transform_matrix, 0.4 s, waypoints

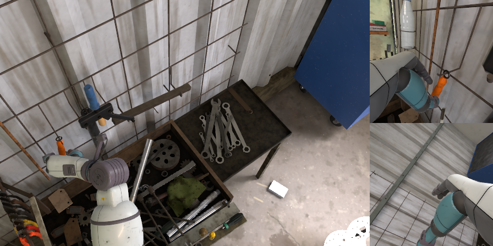R 645 -29 833, 32 95 -1, 95 -32 -3, 119, tips 21 -14 152, 30 130 154, 6 130 155. L 468 829 363, 52 41 -74, 44 -88 -18, 21, tips 22 -29 153, 22 -87 154, 9 -54 92. Camera 60 396 1495, 46 5 -89, 16 -99 3
right matrix: 0.030 0.946 0.322 0.645 0.003 -0.322 0.947 -0.029 1.000 -0.027 -0.012 0.833; gripper: 0.119; thumb: 0.021 -0.014 0.152; index: 0.030 0.130 0.154; middle: 0.006 0.130 0.155
left matrix: 0.728 0.443 0.523 0.468 0.236 -0.879 0.414 0.829 0.644 -0.178 -0.744 0.363; gripper: 0.021; thumb: 0.022 -0.029 0.153; index: 0.022 -0.087 0.154; middle: 0.009 -0.054 0.092

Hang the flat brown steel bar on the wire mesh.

left matrix: 0.728 0.443 0.524 0.417 0.236 -0.879 0.414 0.763 0.644 -0.178 -0.744 0.381; thumb: 0.021 -0.029 0.153; middle: 0.009 -0.054 0.093
